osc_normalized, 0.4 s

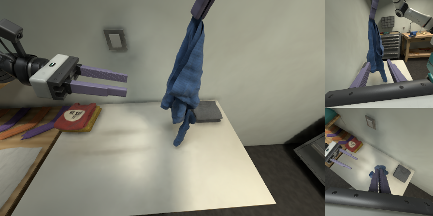R 481 -60 531, 32 32 -89, 53 -84 -11, 4. L 425 129 374, 22 -93 -31, -97 -24 2, 60. Base. Head 3 46. Camera 151 4 567, 70 4 -72, 5 -100 0

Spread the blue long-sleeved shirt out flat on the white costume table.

[0.003, -0.004, 0.001, 0.001, 0.005, -0.011, 0.90, -0.005, -0.029, 0.002, -0.011, -0.030, -0.017, 0.06, 0.000, 0.000, 0.000, 0.000, 0.000]
